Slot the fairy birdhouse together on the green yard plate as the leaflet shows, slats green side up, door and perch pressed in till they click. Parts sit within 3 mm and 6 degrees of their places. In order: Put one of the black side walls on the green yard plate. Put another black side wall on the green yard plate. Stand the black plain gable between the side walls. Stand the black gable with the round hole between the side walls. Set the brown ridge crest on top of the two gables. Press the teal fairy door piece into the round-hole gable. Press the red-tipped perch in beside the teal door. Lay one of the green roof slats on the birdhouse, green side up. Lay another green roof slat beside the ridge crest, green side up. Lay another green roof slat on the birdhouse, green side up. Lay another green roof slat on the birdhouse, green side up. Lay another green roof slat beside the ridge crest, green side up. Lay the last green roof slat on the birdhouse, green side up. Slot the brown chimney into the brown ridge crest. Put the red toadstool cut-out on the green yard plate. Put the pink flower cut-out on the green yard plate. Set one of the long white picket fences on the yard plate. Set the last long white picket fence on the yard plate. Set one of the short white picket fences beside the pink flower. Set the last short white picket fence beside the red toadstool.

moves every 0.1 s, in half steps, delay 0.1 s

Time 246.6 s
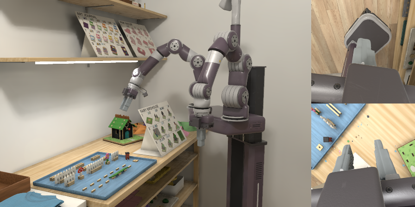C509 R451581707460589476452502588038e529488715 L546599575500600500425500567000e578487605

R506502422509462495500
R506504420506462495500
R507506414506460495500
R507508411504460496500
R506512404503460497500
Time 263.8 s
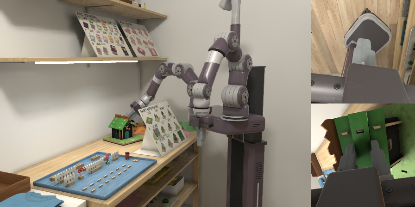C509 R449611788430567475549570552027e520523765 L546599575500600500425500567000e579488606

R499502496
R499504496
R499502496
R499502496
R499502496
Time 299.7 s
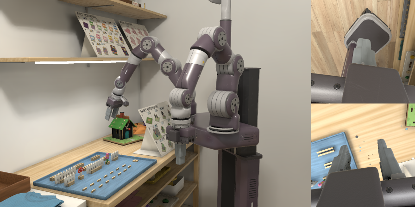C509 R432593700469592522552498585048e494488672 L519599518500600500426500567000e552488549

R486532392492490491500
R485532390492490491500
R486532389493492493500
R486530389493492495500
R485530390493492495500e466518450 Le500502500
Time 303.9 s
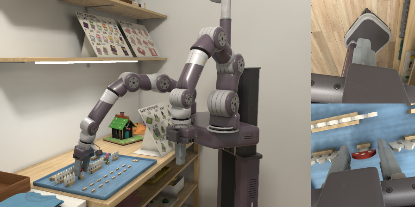C509 R412636596476596511542500591048e469533614 L519599517500600500426500567000e552488549

R501498501500500500460
R501498501500500500490
R501498501499500501490
R501498501499500501490
R501498501500500500500
hold
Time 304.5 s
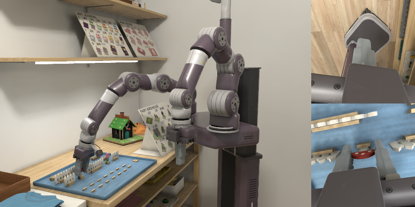C509 R412636596475596511542501591039e469532615 L519599517500600500426500567000e552488549

hold
hold
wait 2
R503492503
R503484503
R501472501
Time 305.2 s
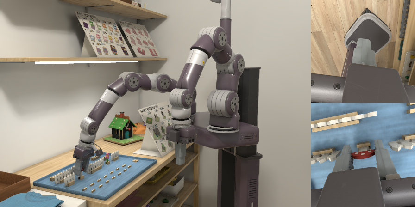C509 R412635596475596511542500591039e469532615 L519599517500600500426500567000e552488549

R500466503
R499464517
R497466538500502500500
R494476568
R491486592500504500500
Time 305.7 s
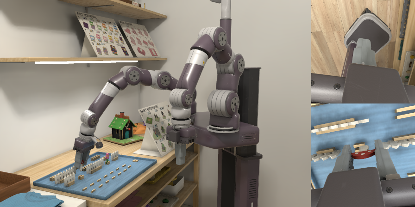C509 R411628601475596511542501591039e470525617 L519599517500600500426500567000e552488549

R490494606500506500500
R494498610501506499500
R501498612501506499500
R511498611500506500500
R515496610500506500500
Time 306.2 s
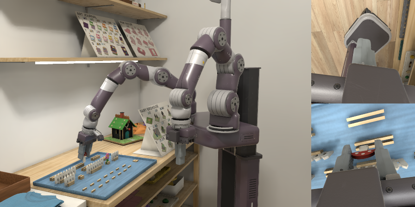C509 R409627628476596512546501589039e467519632 L519599517500600500426500567000e552488549

R518496610501508499500
R518496610501508499500
R523498609501508499500
R525498609500508500500
R525498609500508500500
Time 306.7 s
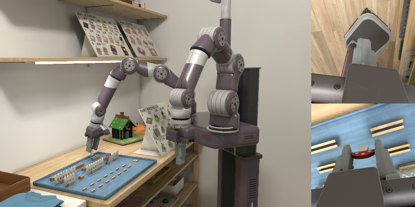C509 R414626657477597513552501586039e467514649 L519599518500600500426500567000e552488549

R525498609501508499500
R527498608503508500500
R527496605503508500500
R528496606501508499500
R530496608500508500500
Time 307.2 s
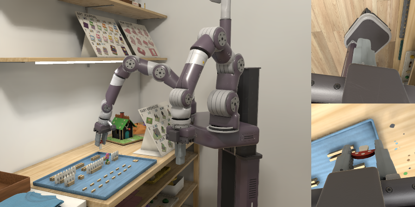C509 R421626685479597515557500582039e470512666 L519599518500600500426500567000e552488549

R530498608500508500500
R533498605501508499500
R534496607503508500500
R537496604501506501500
R540496604501506501500
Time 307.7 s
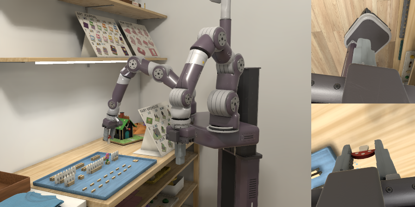C509 R429626713480597516563500578039e475513684 L519599518500600500426500567000e552488549

R543496601500506500500
R549496599501506499500
R556498595503506500500
R557500591503506500500
R552506585
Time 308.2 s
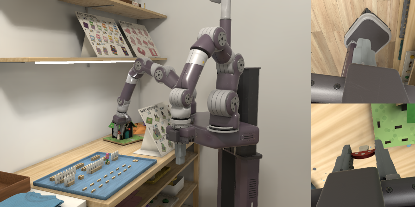C509 R441626740480596517567500575039e483515699 L519599518500600500426500567000e552488549

R541512576500504500500
R524522557
R508526539
R499518520
hold
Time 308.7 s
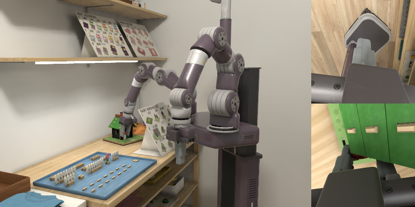C509 R448631755481597517568500573039e489523710 L519599518500600500426500567000e552488549

hold
hold
hold
hold
R500498497
R502496496
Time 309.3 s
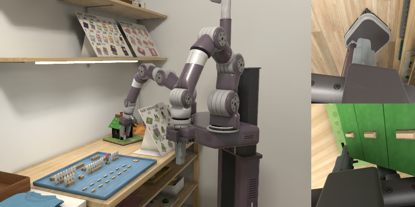C509 R448632756481597518568500573039e489524710 L519599518500600500426500567000e552488549

hold
hold
hold
R502498496
R503500492503500500500
R502502493
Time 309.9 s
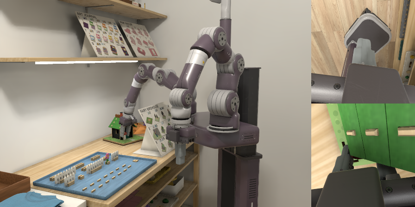C509 R448632755481597518568500573039e489523710 L519599518500600500426500567000e552488549

R502504496
R501506499
R501506499
R501506499
R501504499
